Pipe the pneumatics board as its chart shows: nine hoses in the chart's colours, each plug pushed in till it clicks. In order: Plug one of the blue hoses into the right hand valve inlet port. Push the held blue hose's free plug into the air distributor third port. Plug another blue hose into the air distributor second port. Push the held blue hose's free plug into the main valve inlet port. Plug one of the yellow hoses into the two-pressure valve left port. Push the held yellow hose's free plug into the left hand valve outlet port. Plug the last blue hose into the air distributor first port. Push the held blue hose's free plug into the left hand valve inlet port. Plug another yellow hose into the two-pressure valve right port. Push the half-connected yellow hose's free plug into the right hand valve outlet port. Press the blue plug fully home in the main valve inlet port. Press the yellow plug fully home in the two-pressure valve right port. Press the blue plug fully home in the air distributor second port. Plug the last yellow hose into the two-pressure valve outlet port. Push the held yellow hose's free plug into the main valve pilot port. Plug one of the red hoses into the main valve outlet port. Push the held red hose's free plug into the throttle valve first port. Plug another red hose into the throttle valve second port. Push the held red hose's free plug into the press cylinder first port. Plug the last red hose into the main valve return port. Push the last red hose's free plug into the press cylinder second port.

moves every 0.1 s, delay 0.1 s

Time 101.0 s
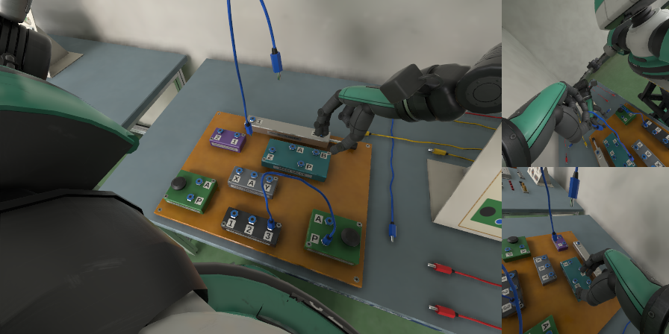C556 R528581321471595491466498594031t515524624i523570625m506570626r490540566l479539560e604552237 L496517328525594476426535557000t518462607i520449609m507456567r490458559l479459553e413535327 E535552

R459517509499497501500 L507512483502513499500
R459518497500498500500 L504526488501508499500e493506495
R460518487 L502537494500504499500e482505488
R467515486 L500535498e483503488
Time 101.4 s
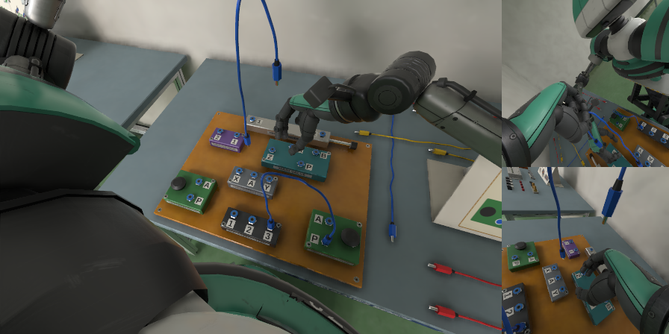C556 R510589324471595487461501592031t515524624i523570625m506570626r490540566l479539560e594556248 L498524321522594474439534571000t518462607i520449609m507456567r490458559l479459553e416538328 E535552

R477511490500499500500 L499525499i500505497e486501490
R489506495 L500513500t500495498m500500499r500500499e493499495
Lt500496498i501504497e498499499
L501500500
